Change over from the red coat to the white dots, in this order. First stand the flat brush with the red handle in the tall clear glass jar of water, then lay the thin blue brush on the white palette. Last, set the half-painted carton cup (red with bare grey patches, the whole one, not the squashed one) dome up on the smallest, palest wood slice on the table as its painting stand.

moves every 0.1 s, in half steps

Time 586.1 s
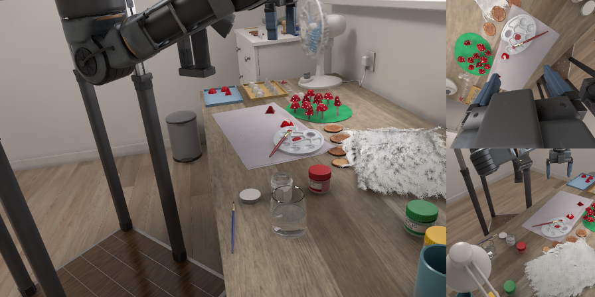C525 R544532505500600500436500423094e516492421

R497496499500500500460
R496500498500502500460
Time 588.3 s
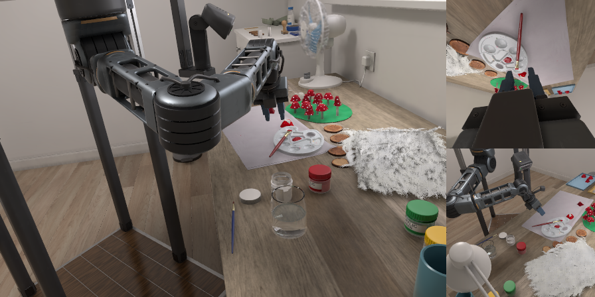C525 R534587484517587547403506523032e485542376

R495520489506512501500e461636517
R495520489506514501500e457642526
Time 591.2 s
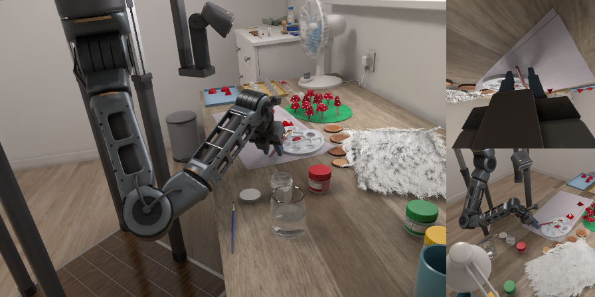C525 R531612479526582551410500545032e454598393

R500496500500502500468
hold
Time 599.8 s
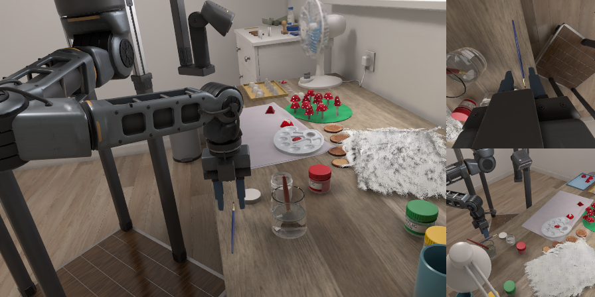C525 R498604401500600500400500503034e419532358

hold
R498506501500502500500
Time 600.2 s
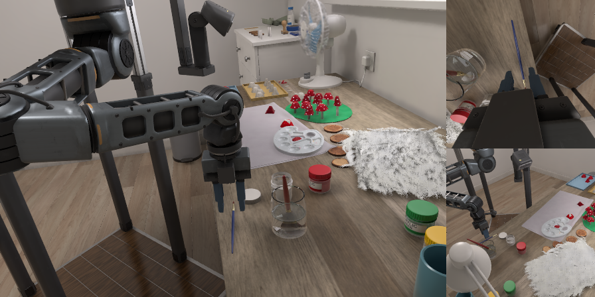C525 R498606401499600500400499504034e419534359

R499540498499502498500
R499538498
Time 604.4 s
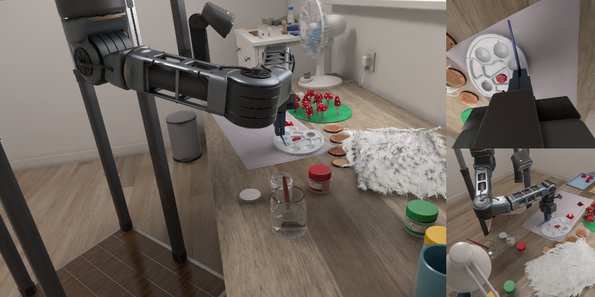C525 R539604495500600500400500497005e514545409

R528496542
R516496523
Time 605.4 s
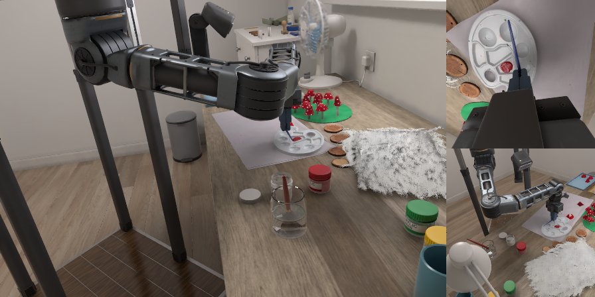C525 R544604501500600500400500496005e518545415

hold
R497498499
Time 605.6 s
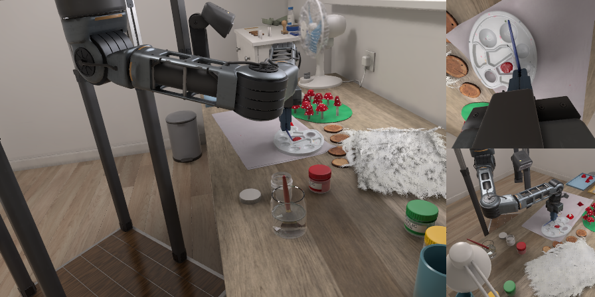C525 R544604501500600500400500496005e517545415

hold
hold
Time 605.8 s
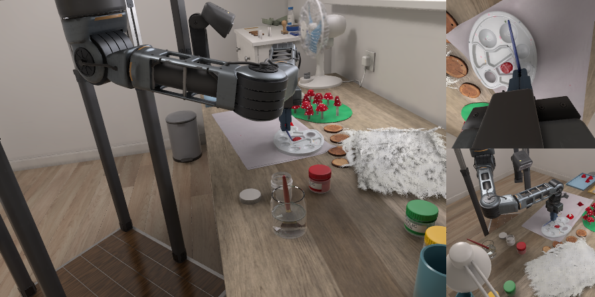C525 R544604501500600500400500496005e517545414

R498504501
R498512501
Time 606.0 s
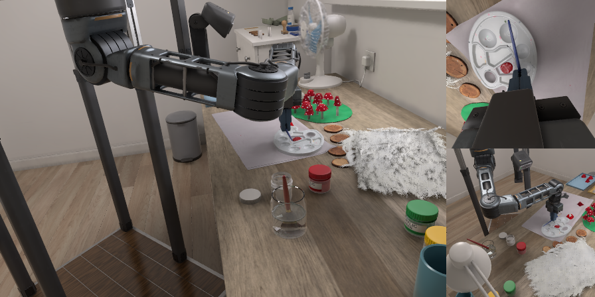C525 R544605501500600500400500496005e517546414

R498520501501500497500
R499526503
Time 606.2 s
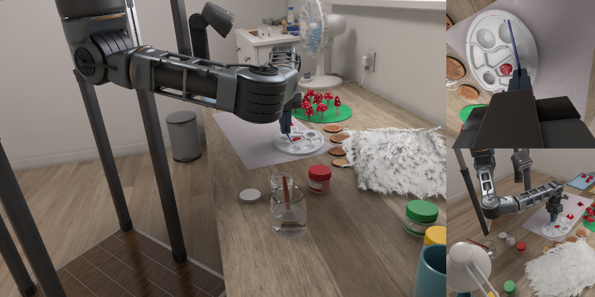C525 R544606501500600500400500496005e517547415

R498524501
R498518501
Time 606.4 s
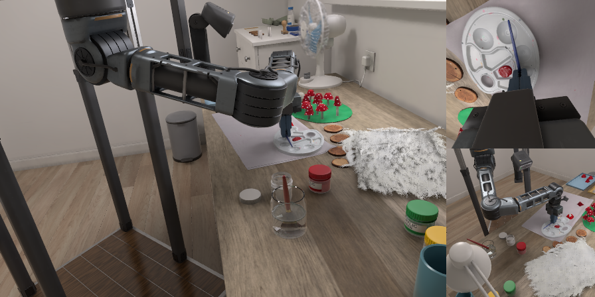C525 R544610501501600500400501496005e517549415

R497510499
R498504501500500500512
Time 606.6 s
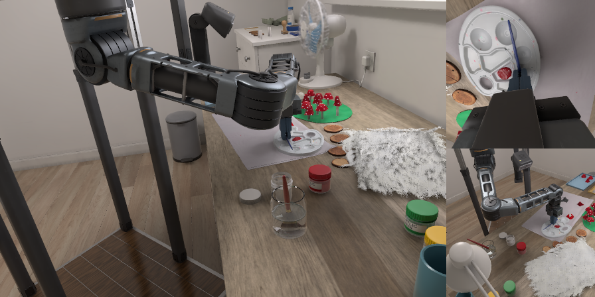C525 R544612501501600500400501496005e516550415

hold
hold
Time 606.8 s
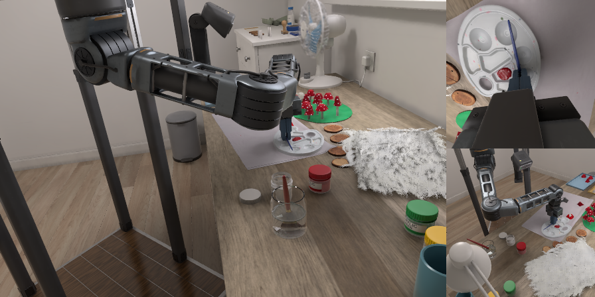C525 R544612501500600500400500496005e516550415

hold
hold
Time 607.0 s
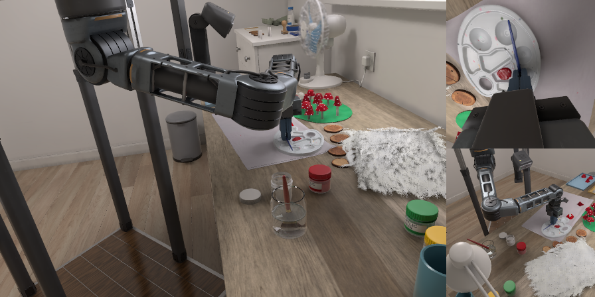C525 R544612501500600500400500496005e516550415

hold
hold
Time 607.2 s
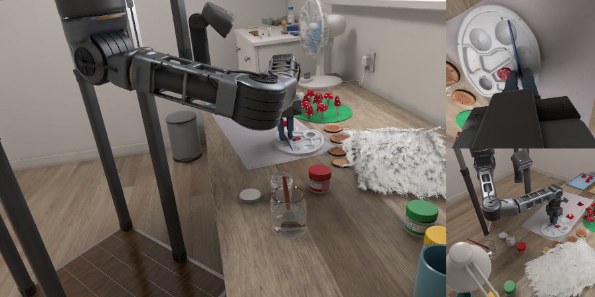C525 R544612501501600500400500496017e516550415

hold
hold
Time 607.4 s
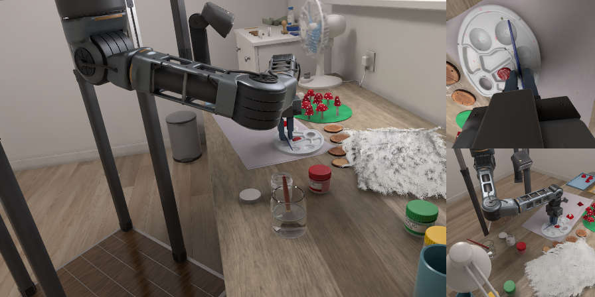C525 R544612501501600500400501496017e516550415

hold
R498496501
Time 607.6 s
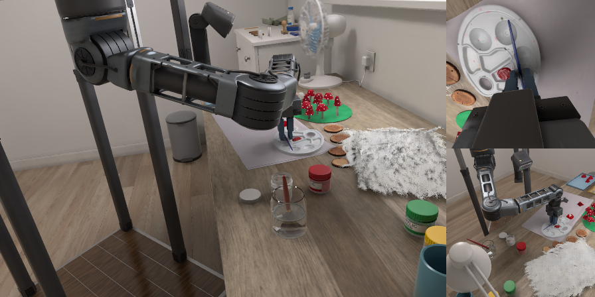C525 R544612501501600500400501496017e516550415

hold
hold
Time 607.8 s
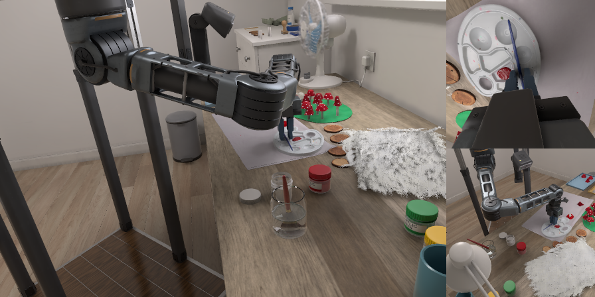C525 R544612501501600500400501496017e516550415

hold
R498488501500500500524e503492501
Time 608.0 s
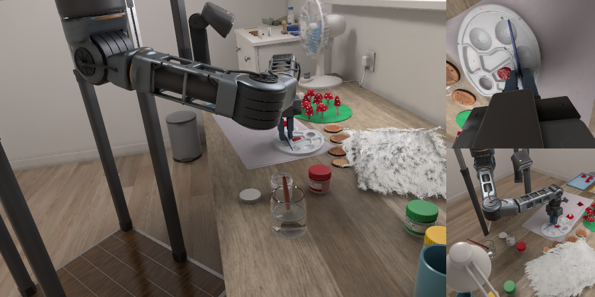C525 R544612501501600500400501496017e516550415

R498478501500498500500e503484498
R501470504500494500500e506480501
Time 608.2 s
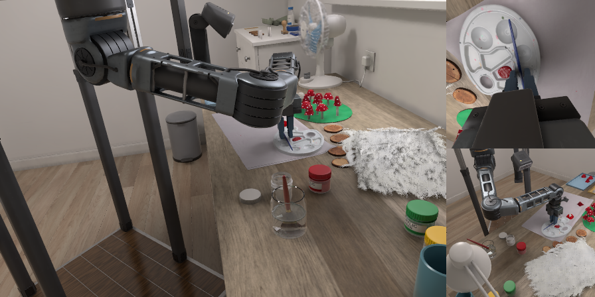C525 R544610501500600500400500495017e517549415

R501466509500488500500e508480504
R503470515500478500500e511480512
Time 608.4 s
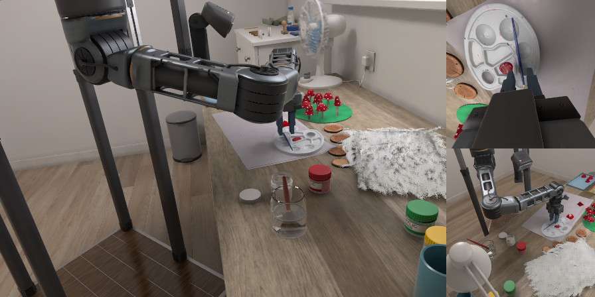C525 R544607502500600500400500491031e518547416

R503476519500470500500
R505486526500466500500
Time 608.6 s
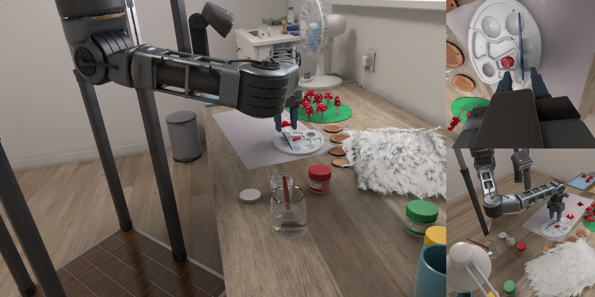C525 R545605504500600500402500481041e519545418

R506492527500464500500
R506494527500462500500
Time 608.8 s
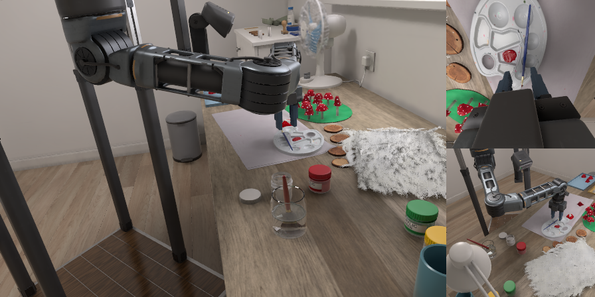C525 R546604507500600500405500468041e520544420

R506496527500462500500
R507496529502462499500e512488525
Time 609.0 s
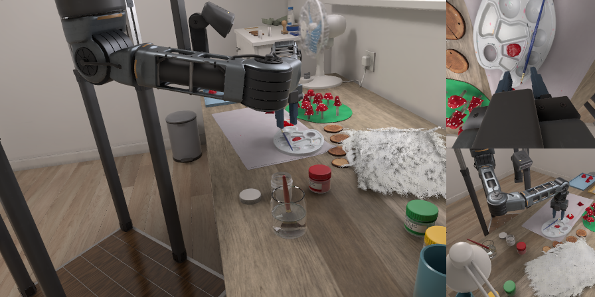C525 R546604509500600500409500458041e522544423

R507496529502464499500
R508496526500464500500
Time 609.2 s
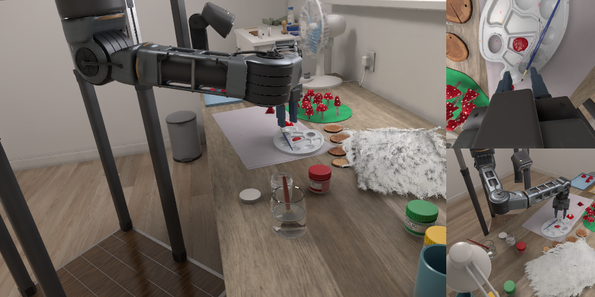C525 R548604513500600500418500443041e523542426

R506496527500462500500
R506496527500464500500
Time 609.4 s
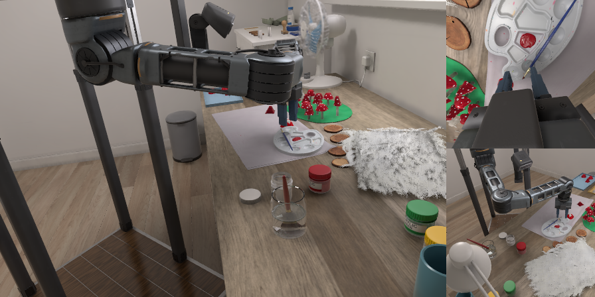C525 R548604515500600500424500435041e524542429

R506496527500462500500
R506496527500462500500e510488529
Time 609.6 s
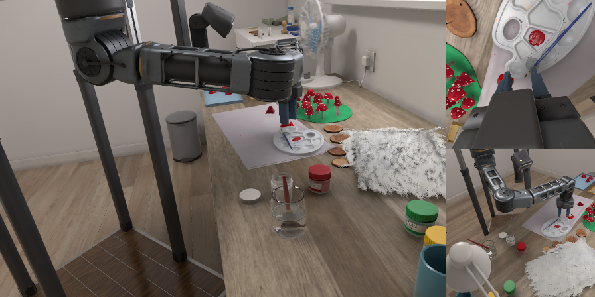C525 R549604518500600500434500425041e525541432

R506496527502464499500
R507496529502464499500
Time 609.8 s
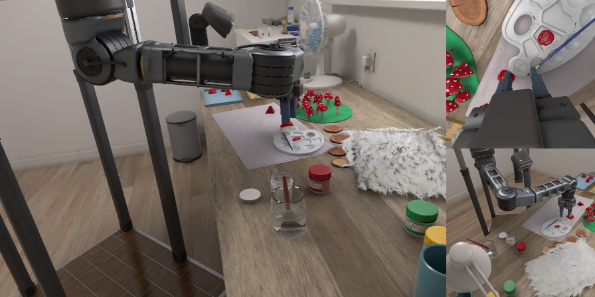C525 R550604522500600500448500415041e526540435

R506496527499462498500
R506494527499462498500
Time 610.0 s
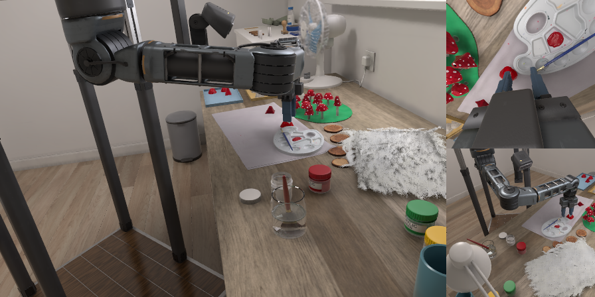C525 R551604525500600500460500408041e527540438

R506496527500462500500
R508496526502464499500e506492527
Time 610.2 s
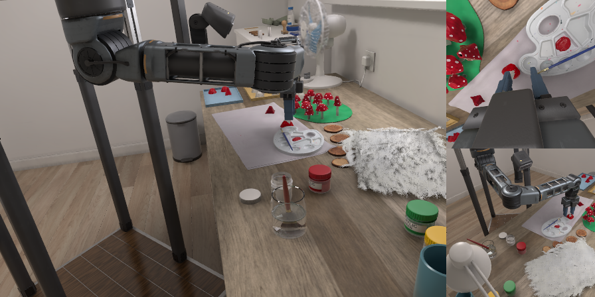C525 R552604528500600500473500404041e527540441

R506496527502464499500e506488527
R506494527500466500500
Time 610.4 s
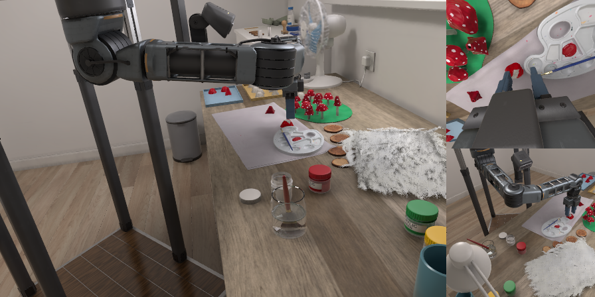C525 R553604530500600500483500402041e528538444

R505496526500470500500
R506496520500478500500
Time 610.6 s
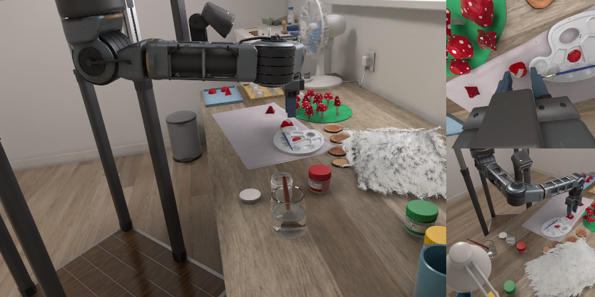C525 R554604533500600500498500400041e528538447

R503496515500486500500
R501496509500492500500
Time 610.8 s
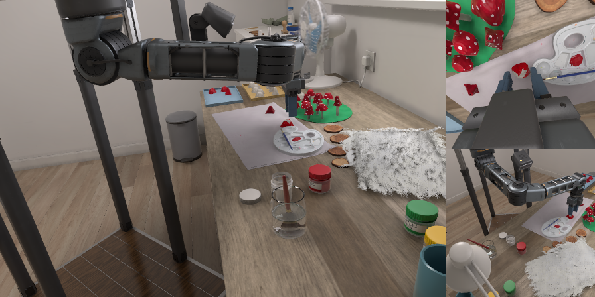C525 R555604535499600500503500400041e529538449

R499496506
hold
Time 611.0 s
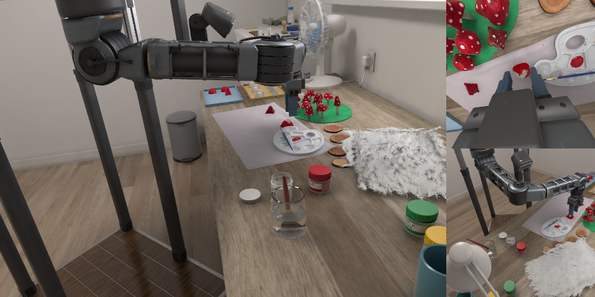C525 R555604536499600500505500400041e529538449

hold
hold
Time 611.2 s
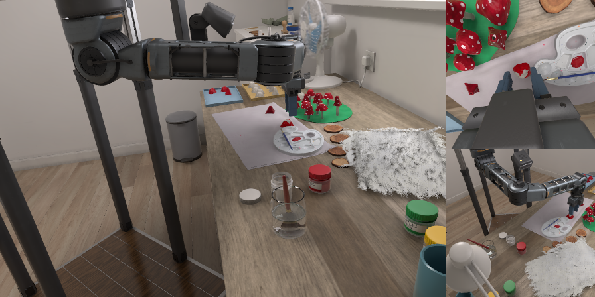C525 R555604536499600500505500400041e529538450

R492502498
R484510498501498497500
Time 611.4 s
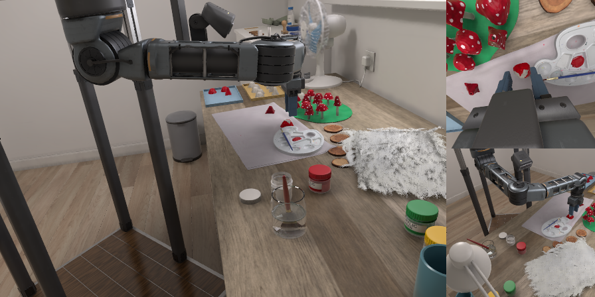C525 R555604536499600500505500400041e529538449

R482518498501496497500
R480522499500496500500
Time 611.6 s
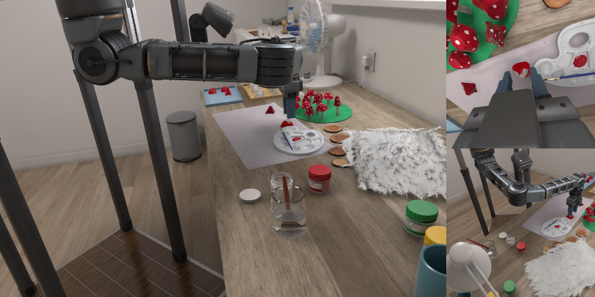C525 R553606536501600500506500400041e528539449

R484522498500496500500
R487518499
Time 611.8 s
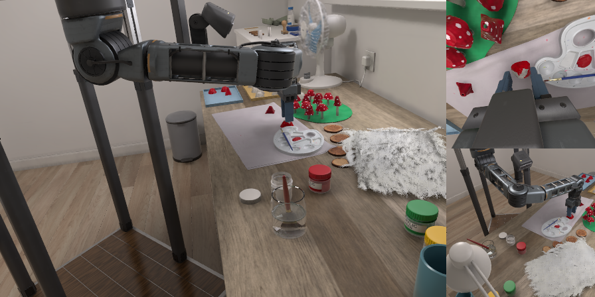C525 R551609536500600500508500400041e528541448

R492510503
R496506508
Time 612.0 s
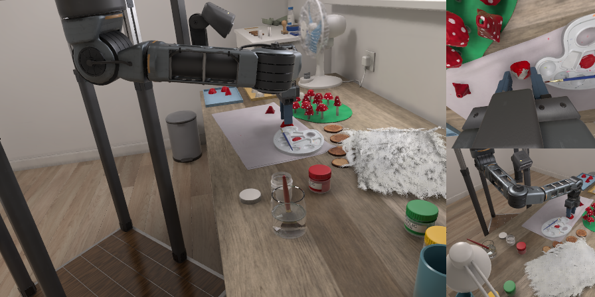C525 R550611536500600500508500400041e528542448

R498502511
R497498514
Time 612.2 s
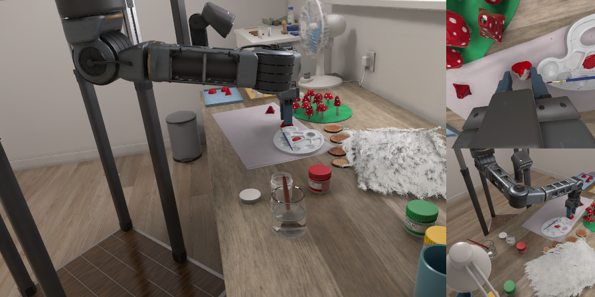C525 R550611537500600500508500400041e528543449

R497496517
R496496515e503492515
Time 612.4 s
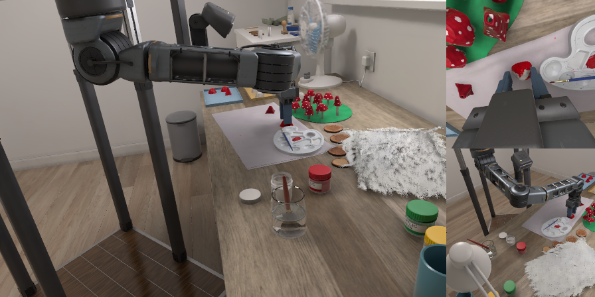C525 R550611539500600500508500400041e528543451

R498496511
R498496508500500500513
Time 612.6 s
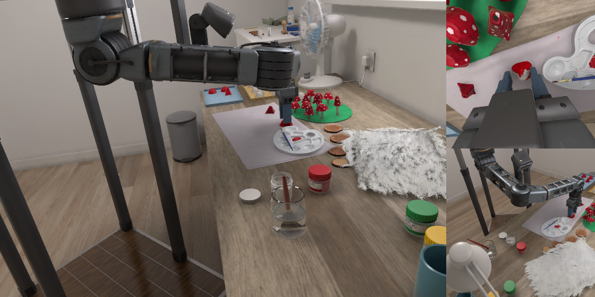C525 R550611540501600500508500400041e528542452

hold
R496496498
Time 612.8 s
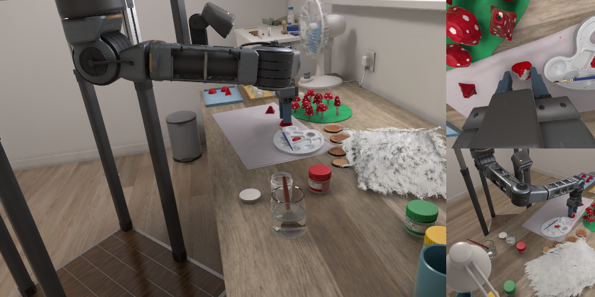C525 R550611540500600500508500400041e528542453

R498496494
R499496491
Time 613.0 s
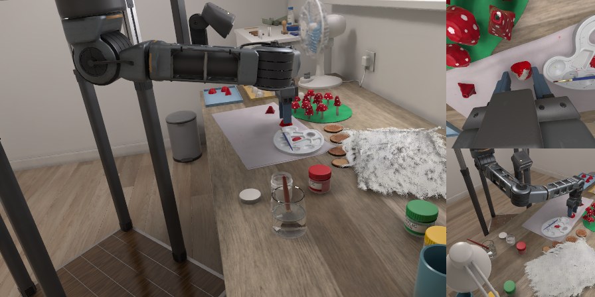C525 R550611540500600500508500400051e528542452

hold
hold
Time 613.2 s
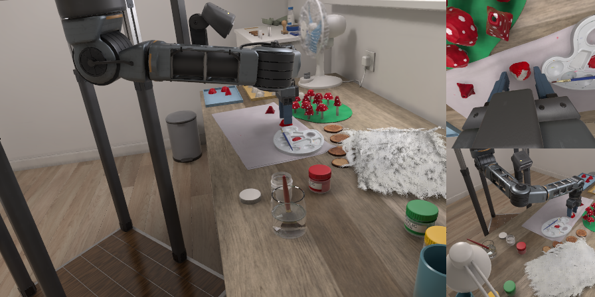C525 R550611539500600500508500400054e528542452

hold
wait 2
R497500499499500498497
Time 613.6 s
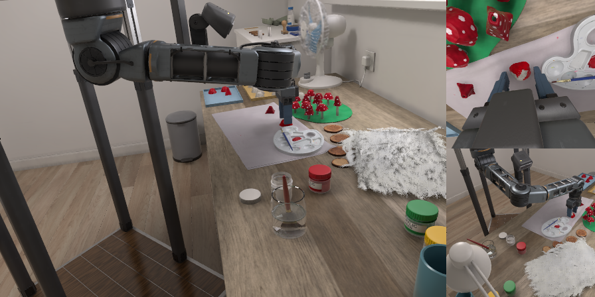C525 R550611539500600500508500400054e528542452

R497504499500500500496
R497508499
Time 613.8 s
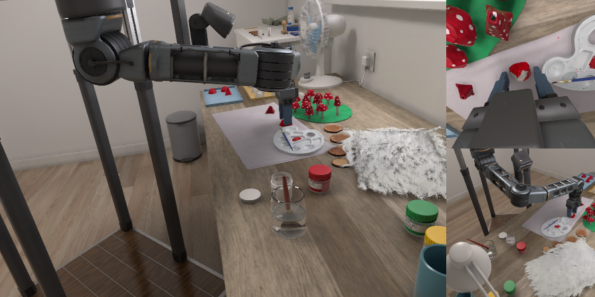C525 R550612539500600500508500400051e528542452

R497510499500500500500
R497508499
